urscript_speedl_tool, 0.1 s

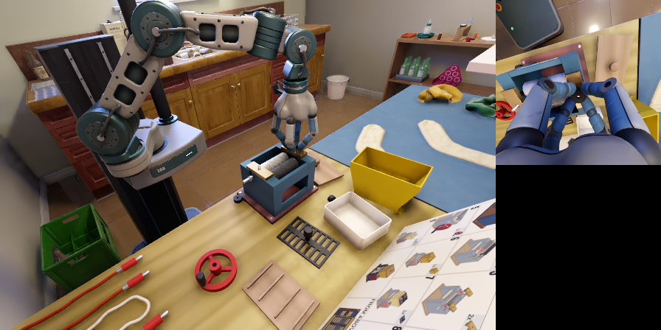R 99 368 579, 0 100 1, 93 0 -36, 20, tips 0 -19 157, 19 0 157, 0 20 157, -19 0 157. Base. Camera 524, -6 60 80, 100 10 0

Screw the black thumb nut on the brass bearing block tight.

speedl(in_tool([-0.005, 0.003, 0.003, -0.01, 0.00, 2.11]), a=5)
rq_move(247)
set_thumb([0.000, 0.000, 0.000])
set_index([0.000, 0.000, 0.000])
set_middle([0.000, 0.000, 0.000])
set_ring([0.000, 0.000, 0.000])
set_base([0.000, 0.000, 0.00])
